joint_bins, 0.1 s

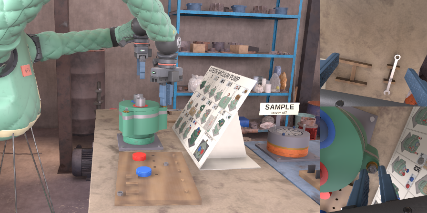R joints -43 143 40 119 116 -60 115, 666 -191 150, 0 0 -100, 83 56 0, 17. L joints 99 46 -84 126 -79 96 -96, 593 121 206, 0 0 -100, -6 100 0, 110. Torso joints 547. Camera 508 -1324 389, 12 97 -22, 99 -11 3

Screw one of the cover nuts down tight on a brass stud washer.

124 125 133 128 125 124 92 39 128 128 128 128 128 128 128 255 128
